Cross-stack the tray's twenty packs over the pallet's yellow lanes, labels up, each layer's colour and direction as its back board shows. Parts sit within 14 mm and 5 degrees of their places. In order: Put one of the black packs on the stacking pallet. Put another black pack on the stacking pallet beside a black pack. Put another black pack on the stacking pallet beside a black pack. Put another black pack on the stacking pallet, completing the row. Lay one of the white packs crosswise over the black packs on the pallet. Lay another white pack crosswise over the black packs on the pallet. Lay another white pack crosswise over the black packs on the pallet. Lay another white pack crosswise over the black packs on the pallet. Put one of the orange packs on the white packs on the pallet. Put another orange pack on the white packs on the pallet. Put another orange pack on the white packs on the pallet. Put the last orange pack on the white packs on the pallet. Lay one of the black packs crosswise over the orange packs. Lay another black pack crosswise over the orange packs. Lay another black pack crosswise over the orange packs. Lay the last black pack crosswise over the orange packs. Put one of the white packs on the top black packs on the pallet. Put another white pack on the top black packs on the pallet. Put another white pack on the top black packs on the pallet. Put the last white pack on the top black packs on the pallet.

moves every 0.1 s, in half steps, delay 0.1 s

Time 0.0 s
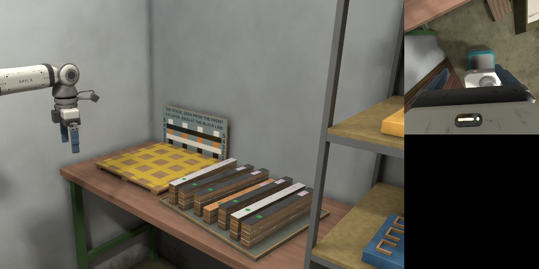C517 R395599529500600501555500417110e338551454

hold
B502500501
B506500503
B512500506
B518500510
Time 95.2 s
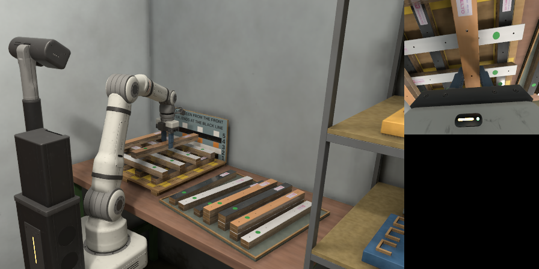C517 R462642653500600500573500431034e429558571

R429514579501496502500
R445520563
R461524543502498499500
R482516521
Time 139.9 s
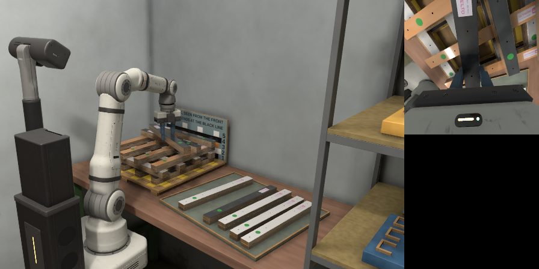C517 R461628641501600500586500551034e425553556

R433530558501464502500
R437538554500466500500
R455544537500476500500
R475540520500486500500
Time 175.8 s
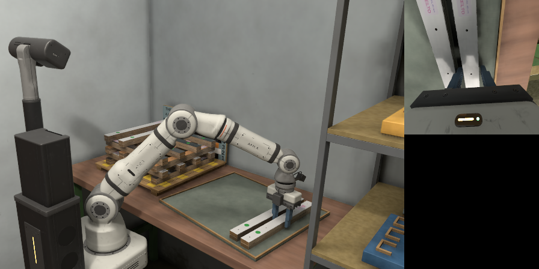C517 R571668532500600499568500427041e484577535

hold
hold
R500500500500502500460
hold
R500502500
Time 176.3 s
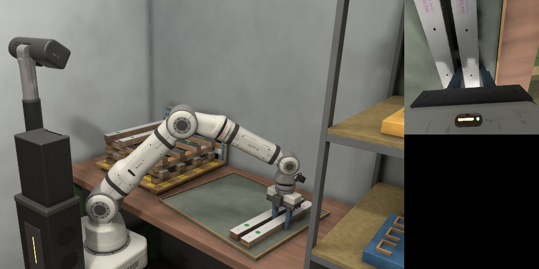C517 R571669532500600499568500426041e484577535

hold
hold
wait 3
R500478500
R498454501
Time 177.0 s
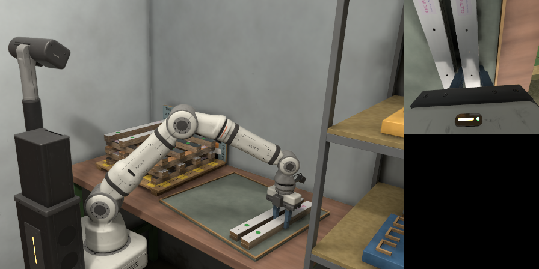C517 R571669532500600500567500426034e484577535

R497430502
R494426509
R478430528502498499500
R456440551
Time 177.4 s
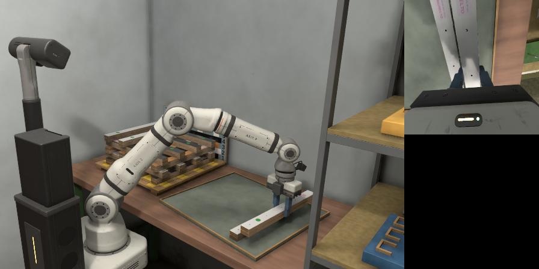C517 R570657533500600500567500426034e481574535

R437450570500498500500
R431458578
R427464583501498502500
R424466583501496502500
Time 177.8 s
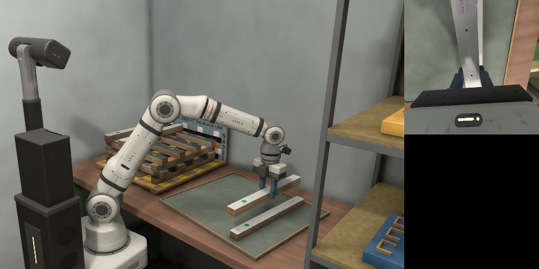C517 R558647547500600500568499427034e469566540

R425470584
R425472584500498500500
R424474585500498500500
R424476585
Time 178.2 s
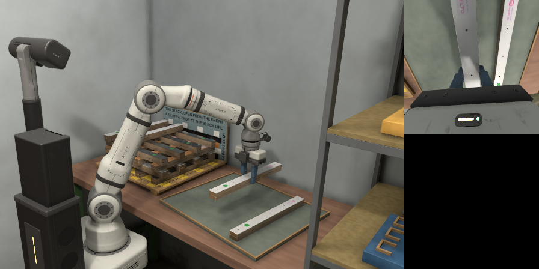C517 R543642565500600500570500428034e456560545

R425478587501498502500
R426478586501498502500
R425480587500496500500
R425480587
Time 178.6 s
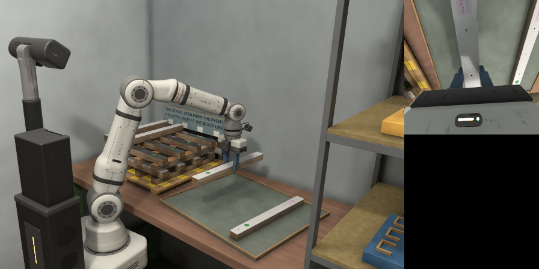C517 R528637582500600500570500429034e445556548

R425482587
R426482586501498502500
R425484587
R425484587
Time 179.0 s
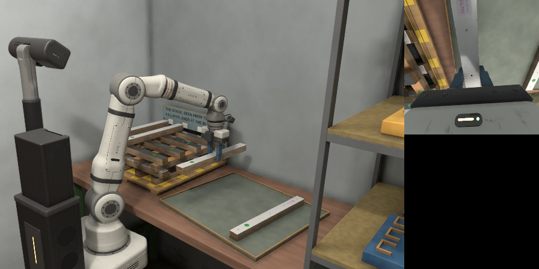C517 R512634600500600499572500430034e437554550

R425486587502498499500
R425486587502496499500
R426486589
R426488589501498502500
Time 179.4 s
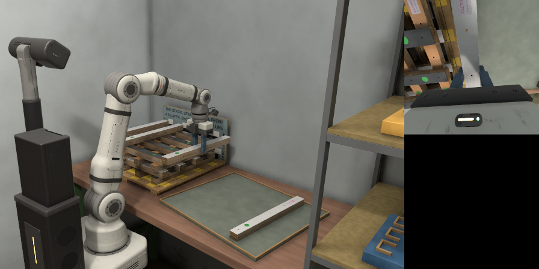C517 R497631618501600500573499432034e433554552

R426490589501498502500
R423492588
R423492588500496500500
R426496589
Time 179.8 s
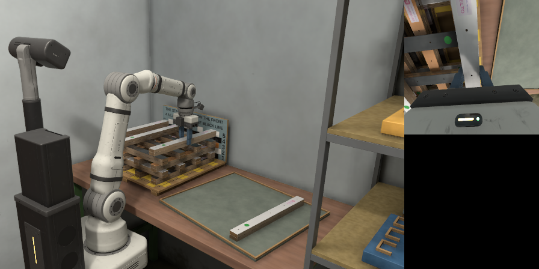C517 R481630636500600500574500432034e431554558

R427500588
R432504580501498502500
R445510563
R462516545
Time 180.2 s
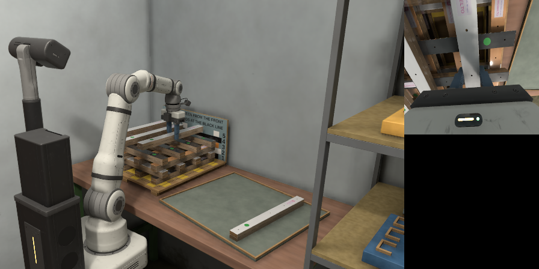C517 R468630651500600499575500433034e430557567

R482510523
hold
R499498498
hold
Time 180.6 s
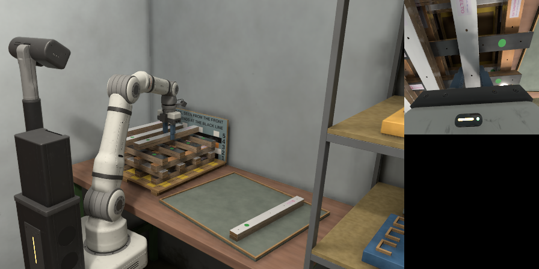C517 R463632657500600500575500434034e430558571

R500500500
R499508498
R499516498
R497516499
